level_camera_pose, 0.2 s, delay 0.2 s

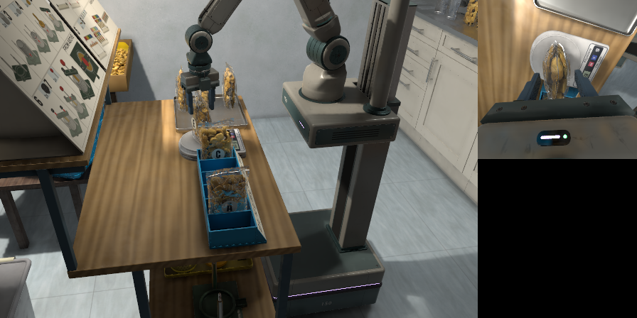R -114 598 1206, 0 100 0, 88 0 48, 62. Base. Camera 747, 1 55 84, 100 -1 0
R472649551500600500588500548062 B500500500

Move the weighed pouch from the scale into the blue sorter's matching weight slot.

R472650551500600500588500548032
